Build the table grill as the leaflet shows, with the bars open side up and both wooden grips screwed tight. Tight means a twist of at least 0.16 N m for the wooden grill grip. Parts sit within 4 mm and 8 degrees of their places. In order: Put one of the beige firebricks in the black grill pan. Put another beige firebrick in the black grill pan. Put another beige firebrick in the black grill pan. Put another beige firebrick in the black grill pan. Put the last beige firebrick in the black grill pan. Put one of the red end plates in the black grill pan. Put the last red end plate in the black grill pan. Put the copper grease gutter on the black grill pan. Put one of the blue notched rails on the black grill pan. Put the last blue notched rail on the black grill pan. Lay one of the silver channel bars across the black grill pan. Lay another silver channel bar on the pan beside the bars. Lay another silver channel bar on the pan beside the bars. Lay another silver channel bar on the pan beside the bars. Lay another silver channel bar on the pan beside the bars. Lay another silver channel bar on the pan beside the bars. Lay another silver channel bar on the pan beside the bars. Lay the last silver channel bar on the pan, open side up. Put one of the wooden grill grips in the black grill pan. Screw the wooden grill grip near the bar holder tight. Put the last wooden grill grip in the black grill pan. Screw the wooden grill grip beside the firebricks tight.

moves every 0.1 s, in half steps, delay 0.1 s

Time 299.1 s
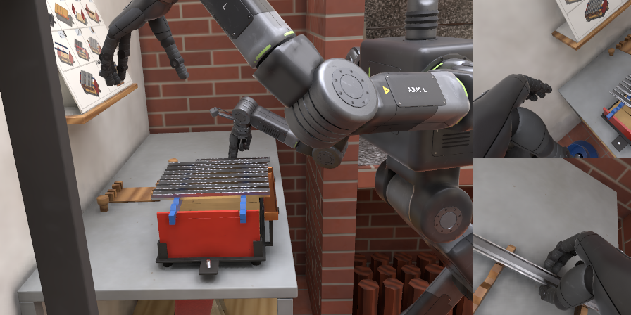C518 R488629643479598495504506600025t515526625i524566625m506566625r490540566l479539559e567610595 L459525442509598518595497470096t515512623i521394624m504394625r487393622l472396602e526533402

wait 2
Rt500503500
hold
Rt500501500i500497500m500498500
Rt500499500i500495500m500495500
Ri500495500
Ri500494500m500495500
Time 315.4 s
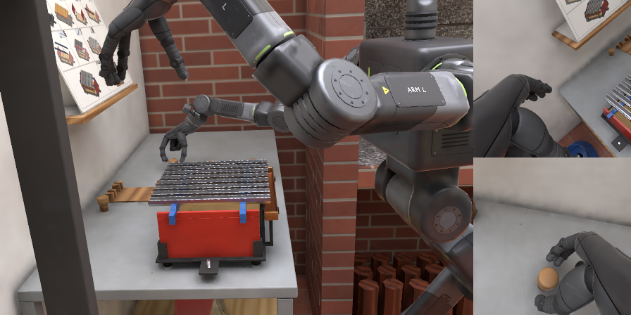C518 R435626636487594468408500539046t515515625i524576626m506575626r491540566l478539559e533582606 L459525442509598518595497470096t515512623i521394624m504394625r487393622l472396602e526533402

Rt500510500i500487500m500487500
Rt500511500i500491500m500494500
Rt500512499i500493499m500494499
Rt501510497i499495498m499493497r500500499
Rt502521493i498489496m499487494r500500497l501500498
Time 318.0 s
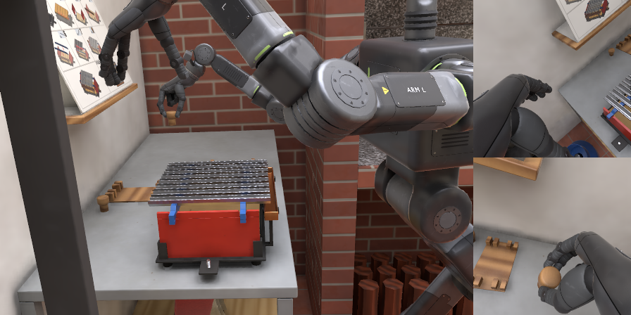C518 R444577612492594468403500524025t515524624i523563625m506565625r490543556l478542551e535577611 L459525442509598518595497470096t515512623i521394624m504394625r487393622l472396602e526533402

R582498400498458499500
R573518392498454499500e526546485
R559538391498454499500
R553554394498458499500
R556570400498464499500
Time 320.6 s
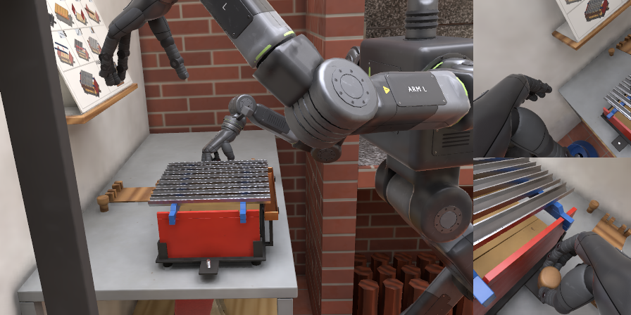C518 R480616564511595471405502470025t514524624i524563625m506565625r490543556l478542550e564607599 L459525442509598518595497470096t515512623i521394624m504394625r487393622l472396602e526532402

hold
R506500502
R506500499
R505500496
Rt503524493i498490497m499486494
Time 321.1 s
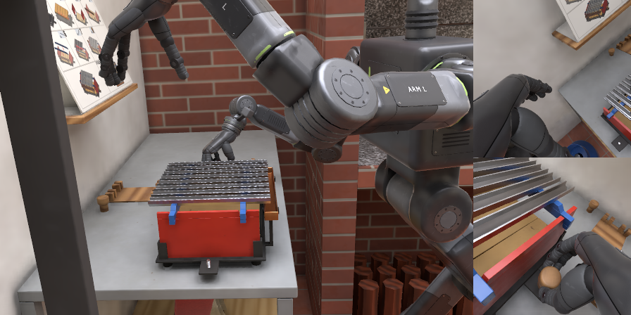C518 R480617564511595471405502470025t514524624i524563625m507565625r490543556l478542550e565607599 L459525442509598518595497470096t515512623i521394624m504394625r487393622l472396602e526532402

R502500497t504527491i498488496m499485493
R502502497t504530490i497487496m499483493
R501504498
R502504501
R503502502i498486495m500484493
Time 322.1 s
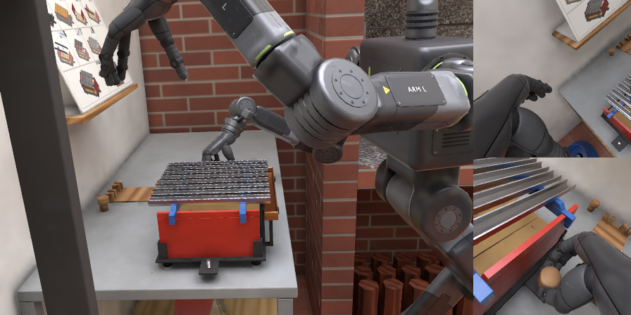C518 R480618564511595471405502470025t515524624i524563625m506565625r490543556l478542550e565607599 L459525442509598518595497470096t515512623i521394624m504394625r487393622l472396602e526532402

R503504499
R503506499
R503508499
R503506499500510500500
R504502500500530500500
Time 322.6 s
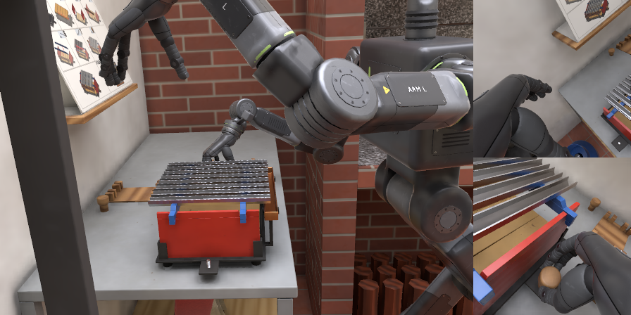C518 R480620564511595471404502471025t515524624i524563625m506565625r490543556l478542550e566607599 L459525442509598518595497470096t515512623i521394624m504394625r487393622l472396602e526532402

R507498500500550500500
R507498500501564498500
R507498500501572498500e522536443
R508498498500576500500
R508498498500578500500
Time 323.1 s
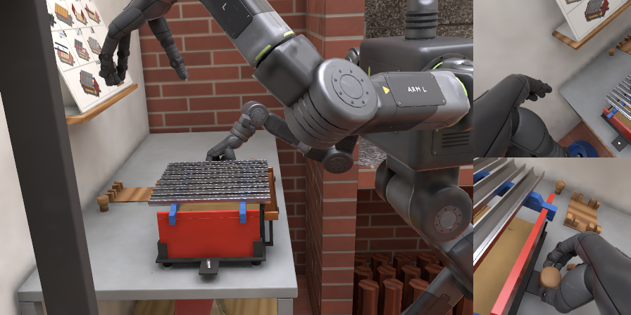C518 R480620564496595469402502518025t514524624i524563625m506566625r490543556l478542550e571613591 L459525442509598518595497470096t515512623i521394624m504394625r487393622l472396602e526532402

R509500496501576498500
R508498495501570498500
R508498495501562498500
R508498495500546500500
R508498495498524499500
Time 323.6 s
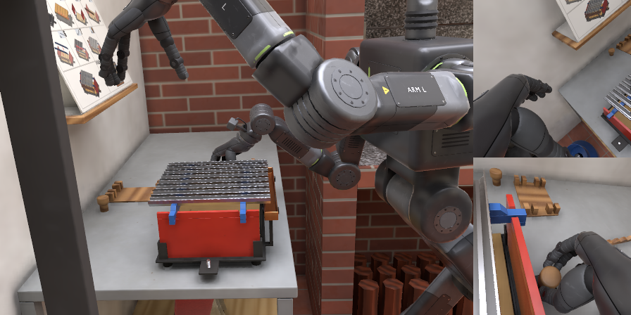C518 R480620564478595477430501572025t514525624i524564625m506566625r490543556l478542550e571620571 L459525442509598518595497470096t515512623i521394624m504394625r487393622l472396602e526532402

R505498496
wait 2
Rt502522493i498489496m500486494
Rt501508498i499496499m500495498
Rt500499500i500501500m500501500
Ri500501500
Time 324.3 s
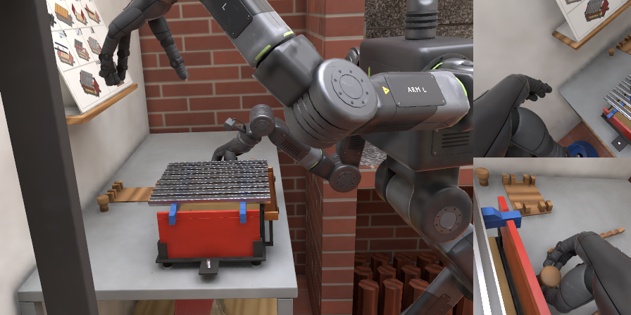C518 R480620564478595478433502574026t514525624i524565625m506567625r490543556l478542550e570620570 L459525442509598518595497470096t515512623i521394624m504394625r487393622l472396602e526533402

Rt500498500i500501500m500501500
Rt500497500i500501500m500501500
Rt500494500i499506500m500504500r500499501l500499501
Rt500493500i499511499m500508499r500500503l501497503
Rt501495500m500508499r500499505l501499504
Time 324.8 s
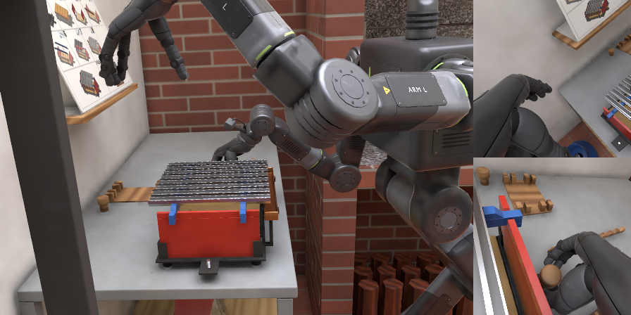C518 R480620563478595477433502574037t514520624i524571626m506572626r490543556l477541551e570620570 L459525442509598518595497470096t515512623i521394624m504394625r487393622l472396602e526533402

Ri500504500m500504500r501497505l501498504
R502498501t501500500r500498505l501500505
Rm500499500r500499504
Rr500500502l500501503
R502498501500490504500r500500502l500500502
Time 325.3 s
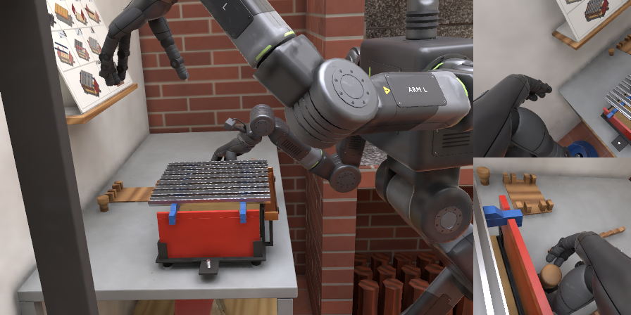C518 R480620563478595477433502574045t515517624i524577625m506578625r490541564l479540558e570620570 L459525442509598518595497470096t515512623i521394624m504394625r487393622l472396602e526533402

R502498501499482509500
R503498502500476507500
R501498503501476503500r500500501
R489498502500484500500
R479500503
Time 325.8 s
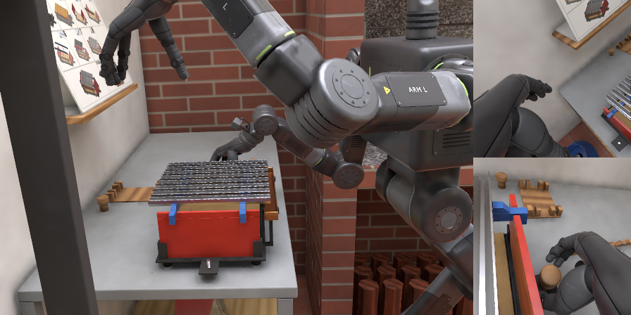C518 R480620564479594474422500562045t515517624i524577625m506577625r490540566l478539559e574619575 L459524442509598518595497470096t515512623i521394624m504394625r487393622l472396602e526533402

R473498502
R476498501
R475498503
R473498509t499503500
R475498517
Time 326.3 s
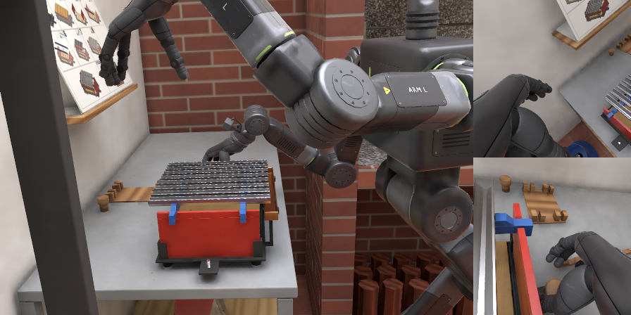C518 R473620564480594473421500561049t517513624i524577625m506577625r490540566l478539559e567618575 L459525442509598518595497470096t515512623i521394624m504394625r487393622l472396602e526533402

R483498527t498506500
R495498535t497508500
R506498539t494509500
R519498538t490509500e521496527
R530500531t485505499
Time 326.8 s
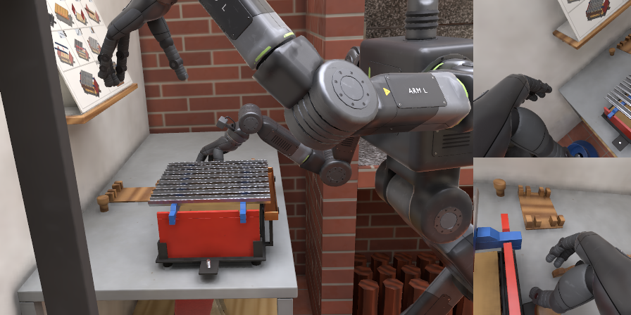C518 R471620570479594473421500562039t526524624i524577625m506577625r490540566l478539559e567617578 L459525441509598518595497470096t515512623i521394624m504394625r487393622l472396602e526533402

R539504517t485497500
R539506498t485491500
R533504481t490487501
R521498471t496489500
R510498466t501491500
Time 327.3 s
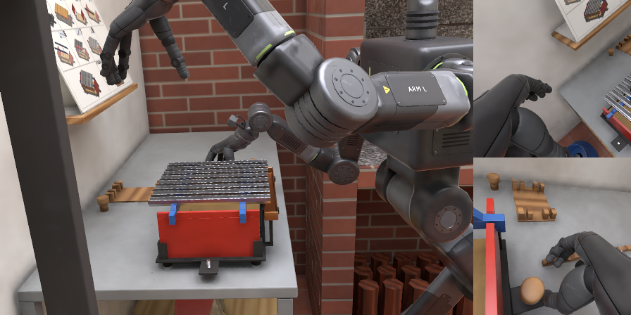C518 R478620570479594473421500561044t506518623i524577625m506577625r490540566l478539559e573618579 L459524442509598518595497470096t515512623i521394624m504394625r487393622l472396602e526533402

R497498467t504494501
R485498474t506497501
R478498482t506500501
R472498492t506503500
R470498502t505505500
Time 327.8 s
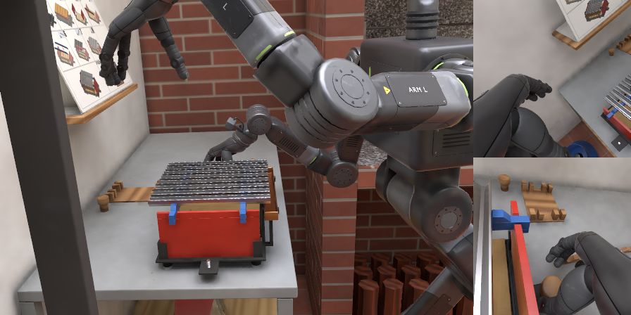C518 R475620564479594473421500561052t512510624i524577625m506577625r490540566l478539559e570619576 L459525442509598518595497470096t515512623i521394624m504394625r487393622l472396602e526533402

R475500517t503506500
R483498527t502506500
R495498535t499508500
R505498536t495509500
R520498536t492508499
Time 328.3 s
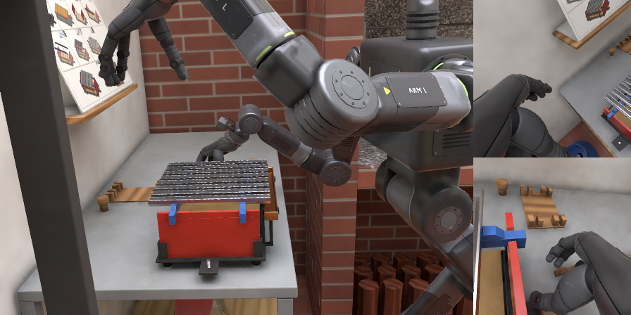C518 R470620567479594473421500561047t525515625i524577625m506577625r490540566l478539559e566618577 L459525441509598518595497470096t515512623i521394624m504394625r487393622l472396602e526533402

R531500529t487504499
R538502515t488497500
R539504498t486491501
R535506482t489486502
R525504468t493484502
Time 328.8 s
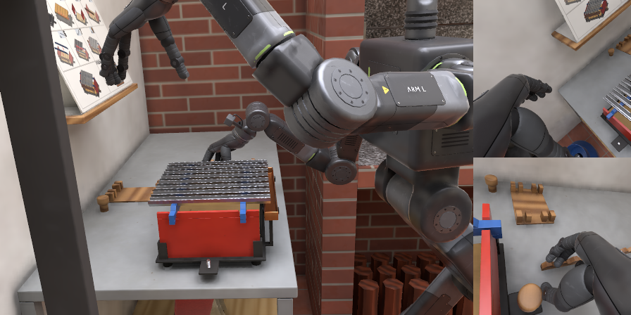C518 R477620572479594473421500562037t509525623i524577625m506577625r490540566l478539559e572618579 L459524443509598517595497470096t515512623i521394624m504394625r487393622l472396602e526533402

R511500464t499487501
R498498466t504491501
R485498472t506496500
R477498481t506499500
R474498493t505502500
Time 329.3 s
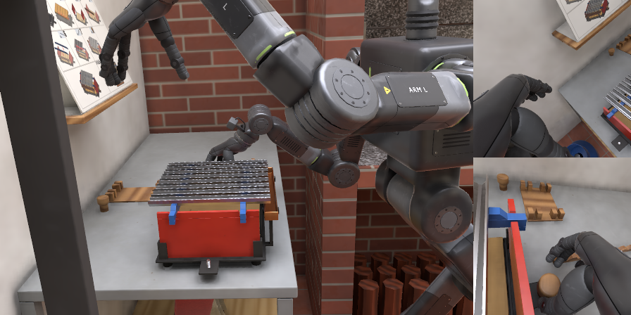C518 R477620565479594473421500561052t511510624i524577625m506577625r490540566l478539559e571619576 L459525442509598518595497470096t515512623i521394624m504394625r487393622l472396602e526533402

R473498505t504504500
R476498516t503505500
R482498524t501506500
R493498533t499508500
R504498538t496510500
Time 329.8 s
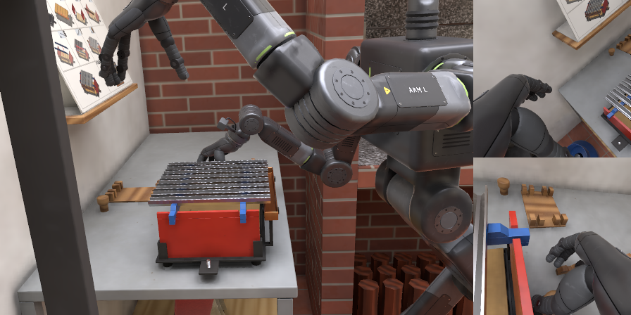C518 R470620567479594473421500561052t523510625i524577625m506577625r490540566l478539559e566618576 L459525441509598518595497470096t515512623i521394624m504394625r487393622l472396602e526533402

R520498536t492510500
R531500529t490507500e530498524
R539502517t488499500
R539504501t485492500
R535504482t485487501
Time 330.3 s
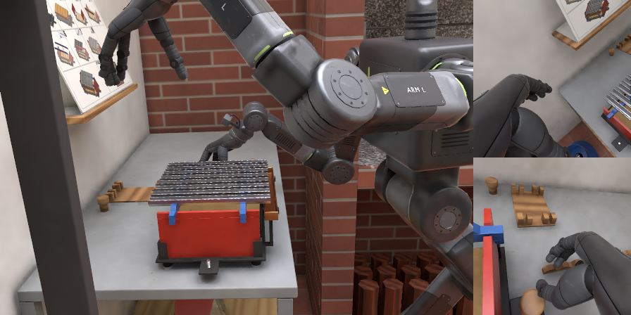C518 R475620573479594474422500562031t517531622i524577625m506577625r490540566l478539559e571618580 L459524443509598517595497470096t515512623i521394624m504394625r487393622l472396602e526533402

R527504468t489484501
R516500460t497486501
R510498461t502490501
R509498470t505496501
R512498481t507502500
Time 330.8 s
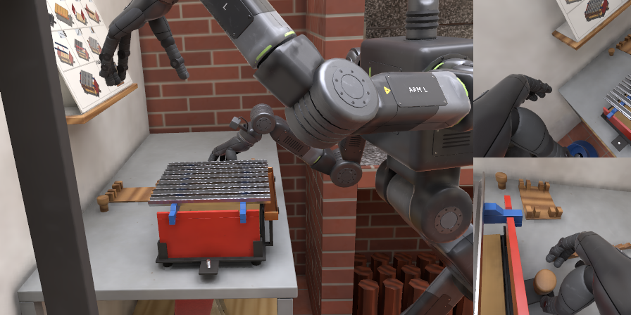C518 R479620565479594474421500561050t507512624i524577625m506577625r490540566l478539559e573619577 L459525442509598518595497470096t515512623i521394624m504394625r487393622l472396602e526533402

Rt506505500
Rt504504500
R503498499
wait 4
R502500501
hold
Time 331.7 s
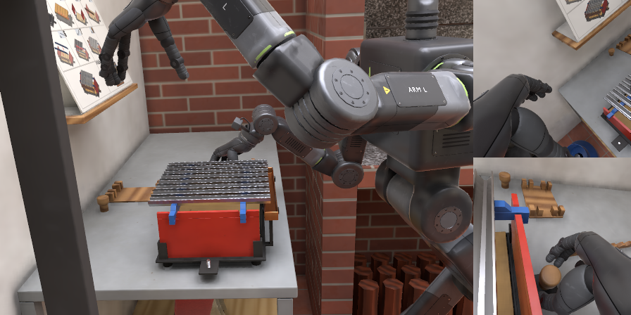C518 R480620564479594473421500561046t514516624i524577625m506577625r490540566l478539559e574619576 L459525442509598518595497470096t515512623i521394624m504394625r487393622l472396602e526533402

R501500503
hold
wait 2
R501500498
R498502499
R490502501
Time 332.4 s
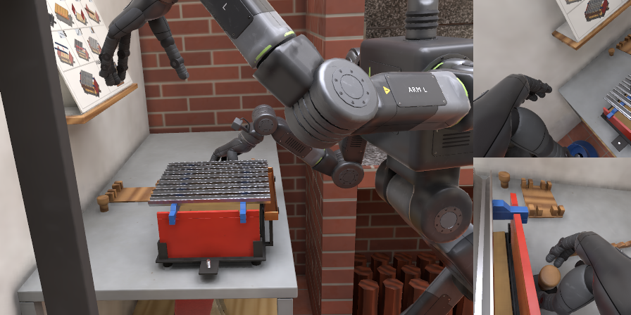C518 R480621564479594473421500561046t514516624i524577625m506577625r490540566l478539559e574619576 L459525442509598518595497470096t515512623i521394624m504394625r487393622l472396602e526533402

R479498503499500502500
R476496501
R476498501
R475498503t501502500
R473498509t501504500
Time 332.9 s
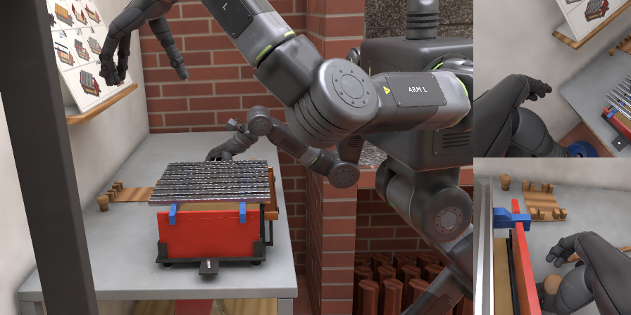C518 R475621564479594473421500561049t515513624i524577625m506577625r490540566l478539559e569619575 L459525442509598518595497470096t515512623i521394624m504394625r487393622l472396602e526533402

R475498517t500506500
R480498528t498507500
R492498535t497508499
R506498539t494508499
R520500536t490506499
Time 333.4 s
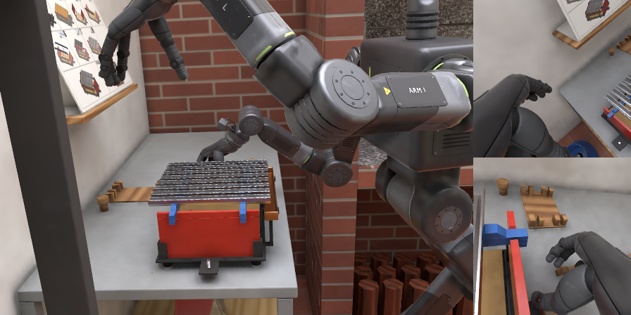C518 R470621567479594473421500561047t523515625i524577625m506577625r490540566l478539559e566618576 L459525441509598518595497470096t515512623i521394624m504394625r487393622l472396602e526533402

R532502527t488500500
R537504512t487495500
R539504494t489490501
R530500479t495489501
R521498471t499491501
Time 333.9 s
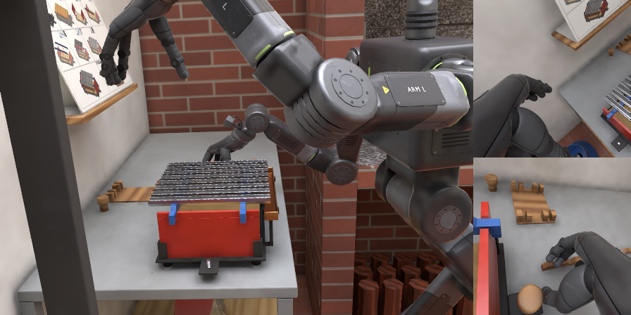C518 R476621573479594473421500562038t509524623i524577625m506577625r490540566l478539559e572618579 L459524443509598517595497470096t515512623i521394624m504394625r487393622l472396602e526533402

R509498468t503493501
R497498467t506495501
R485498472t507498500
R477498481t508501500
R471498494t506504500
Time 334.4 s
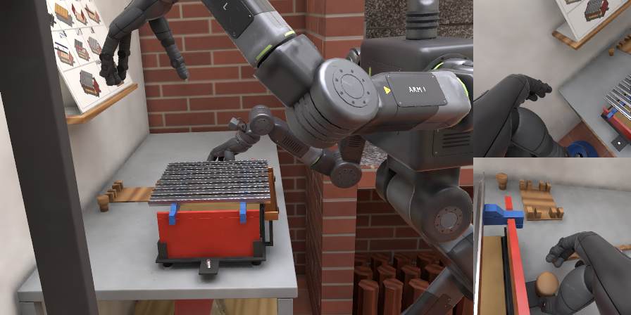C518 R477621565479594473421500561051t510511624i524577625m506577625r490540566l478539559e572619575 L459524442509598518595497470096t515512623i521394624m504394625r487393622l472396602e526533402

R471498505t504505500
R475498517t502506500
R483498527t500506500e487492520
R496498533t498507500
R505498536t494508500
